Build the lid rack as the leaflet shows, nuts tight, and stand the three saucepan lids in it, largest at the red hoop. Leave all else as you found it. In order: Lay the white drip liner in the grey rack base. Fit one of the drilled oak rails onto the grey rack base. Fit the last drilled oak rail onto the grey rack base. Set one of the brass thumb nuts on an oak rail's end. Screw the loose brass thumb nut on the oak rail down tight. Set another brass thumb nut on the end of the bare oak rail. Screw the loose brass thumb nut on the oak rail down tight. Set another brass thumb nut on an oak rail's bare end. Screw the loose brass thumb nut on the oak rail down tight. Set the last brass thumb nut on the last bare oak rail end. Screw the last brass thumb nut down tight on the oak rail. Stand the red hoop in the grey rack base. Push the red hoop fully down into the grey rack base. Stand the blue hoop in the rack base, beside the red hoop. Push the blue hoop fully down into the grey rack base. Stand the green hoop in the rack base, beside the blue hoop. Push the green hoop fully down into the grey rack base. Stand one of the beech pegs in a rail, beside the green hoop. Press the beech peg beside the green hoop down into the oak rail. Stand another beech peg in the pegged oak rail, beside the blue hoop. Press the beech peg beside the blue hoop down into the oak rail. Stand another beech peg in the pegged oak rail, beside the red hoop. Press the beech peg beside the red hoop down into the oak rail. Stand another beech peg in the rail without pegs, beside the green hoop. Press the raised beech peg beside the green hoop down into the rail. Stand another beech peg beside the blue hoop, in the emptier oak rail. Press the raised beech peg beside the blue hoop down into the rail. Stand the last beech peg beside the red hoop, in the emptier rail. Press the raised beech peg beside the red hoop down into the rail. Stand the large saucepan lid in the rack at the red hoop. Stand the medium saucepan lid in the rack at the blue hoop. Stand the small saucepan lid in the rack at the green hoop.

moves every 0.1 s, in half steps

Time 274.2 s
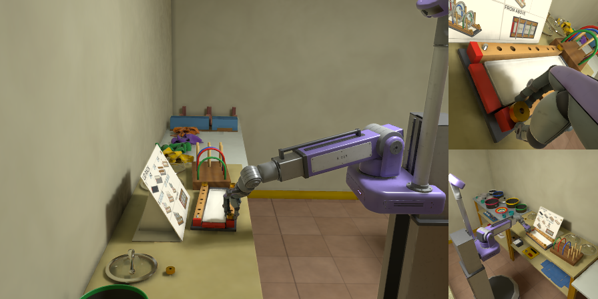C517 R509693641500600500450500587027t506526621i524567623m506569623r492528567l483531557e550638626

Rt507490500i500510500m500509499r500500503l500499505
Rt507493500i500510500r499503506l499500508
Rt505497501i499505500m500504500r499502506l500500505
Ri499501500m500501500r500502506l500501504
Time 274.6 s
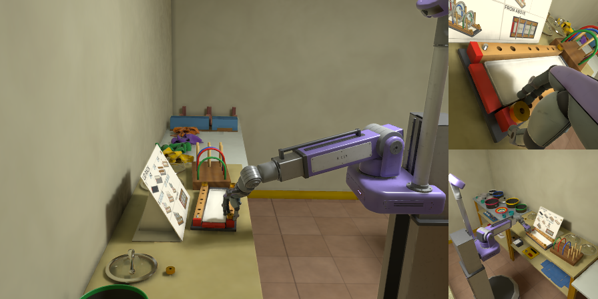C517 R509693641500600500450500587044t513518622i524577623m506577623r491531574l482530564e550638626

R502496502500498500500t502501501r500501505l500502505
R498478498500490500500i500499500l500502506
R493460488500480500500
R475460462500468500500
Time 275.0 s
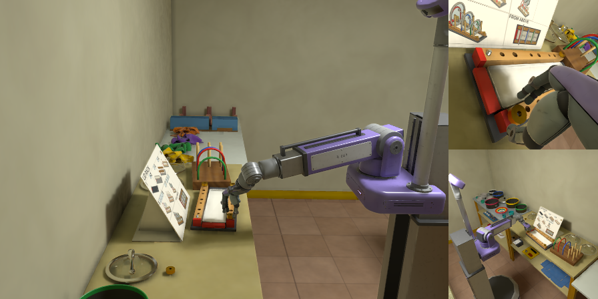C517 R508688639500600500442500582043t515519622i524576623m506577623r491532578l482532569e551635626

R457476429500456500500
R439492404498446500500l500500501
R434498395498442500500
R432500393498442502500
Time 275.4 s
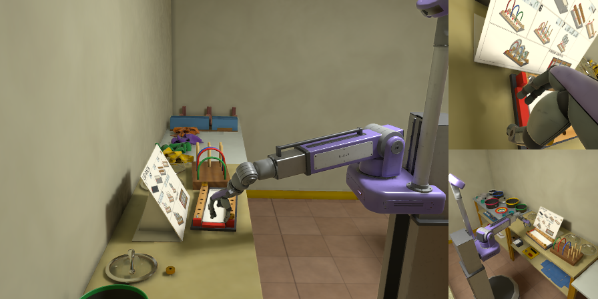C517 R496687621501600501417501556043t515519622i524576623m506577623r491532578l482532570e546633618

R432502389498440502500
R432504391498440502500
R432504389498440500500
R432502391498440500500
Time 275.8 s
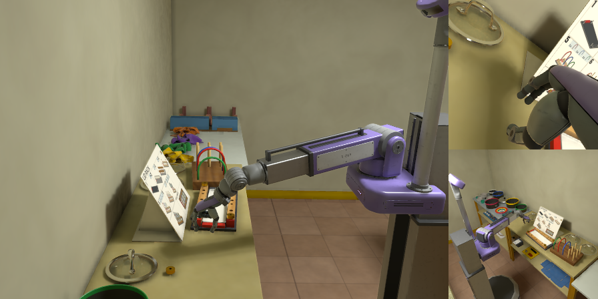C517 R483688599501600501402501519043t515519622i524576623m506577623r491532578l482532570e535634608

R430502389498440500500
R432502391496440502500
R432502391496440502500
R432502395498442502500
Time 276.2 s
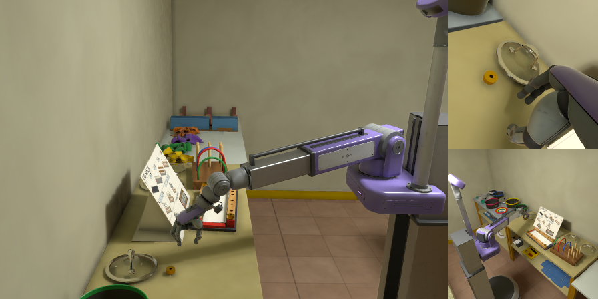C517 R469688577500600501402501478043t515519622i524576623m506577623r491532578l482532570e520635598

R434502397498444500500
R448502416498452500500
R461500437496464500500
R480498467496480500500
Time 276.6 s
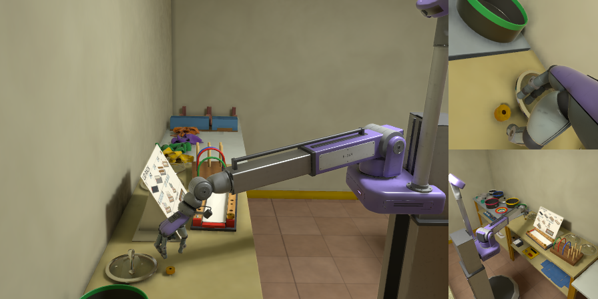C517 R459689561501600501413501450043t515519622i524576623m506577623r491532578l482532570e505635589

hold
hold
hold
R502498502
hold
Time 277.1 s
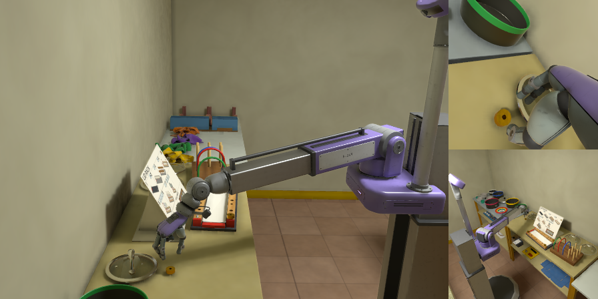C517 R458689560501600500414500449043t515519622i524576623m506577623r491532578l482532570e503636588

R502496502
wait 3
R500518500500500502500
R500540498
R502556496
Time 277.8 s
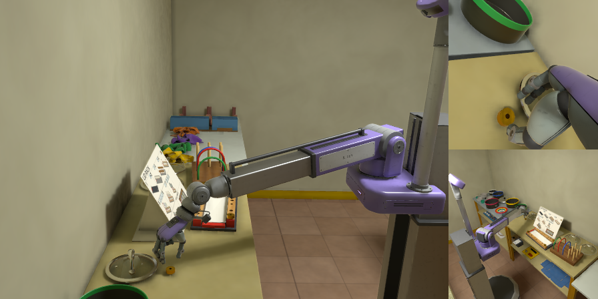C517 R458694560500600500414500449043t515519622i524576623m506577623r491532578l482532570e503639588

R502556498
R502548500
R502536502
R502516502
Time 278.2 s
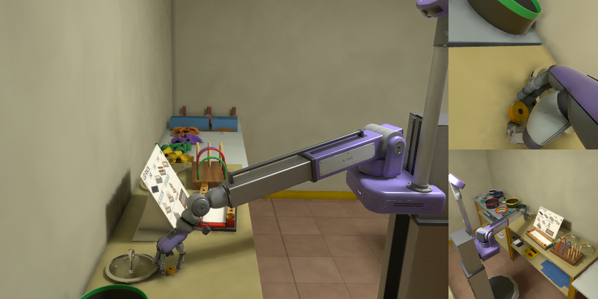C517 R458703559500600500414500449043t515519622i524576623m506577623r491532578l482532570e503648587

R502504502
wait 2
Rt500504500i500497500m500497500
Rt500507500i500493500m500493500
Rt500510500i500491500m500490500
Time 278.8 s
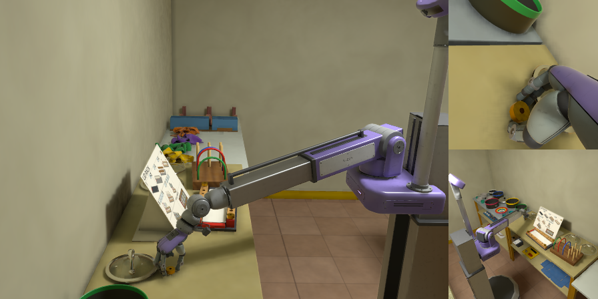C517 R458704559500600500414500449034t515523622i524572623m506572623r491532578l482532570e503649587

Rt500507500i500492500
Rt500505499i500498500m500498500r500499498
Rt501509497i499497499m500497499r500499496l501500497
Rt501512496i499496499m500496498l501499496
